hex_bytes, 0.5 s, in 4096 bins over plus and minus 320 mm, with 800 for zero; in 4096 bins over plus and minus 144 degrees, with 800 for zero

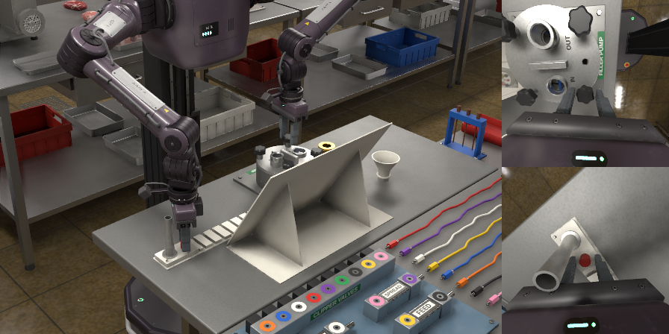R -146 979 1391, 0 100 0, -21 0 98, 35. L 121 905 1813, 0 100 0, -55 0 83, 39. Base. Camera 1013, 1 49 87, 100 -1 0

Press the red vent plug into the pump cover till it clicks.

800800800800800800AD67FF8027FE8037FF47FA41800800800
